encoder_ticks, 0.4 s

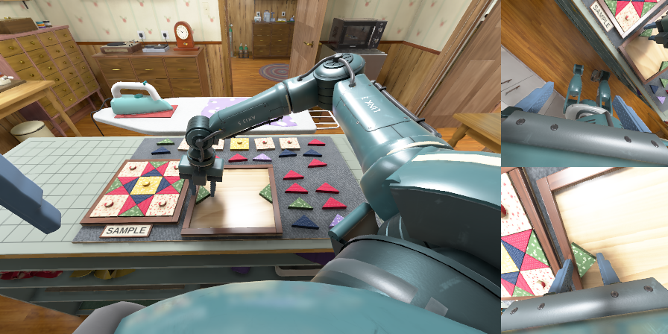R joints 99 37 -115 101 -88 62 97, 473 -139 35, 8 12 -99, -56 -82 -14, 44. L joints 146 37 -100 120 -40 90 -101, 269 106 332, 0 0 -100, 0 -100 0, 110. Torso joints 397. Base. Head -35 43. Camera 97 -48 470, 60 -42 -68, -58 -82 0
3173,2472,743,3202,1048,2748,3153,44,3704,2466,908,3416,1591,3071,904,110,397,0,0,2048,1648,2537

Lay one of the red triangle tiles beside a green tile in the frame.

3171,2467,744,3197,1049,2749,3152,44,3704,2465,908,3416,1592,3071,904,110,397,0,0,2048,1649,2537
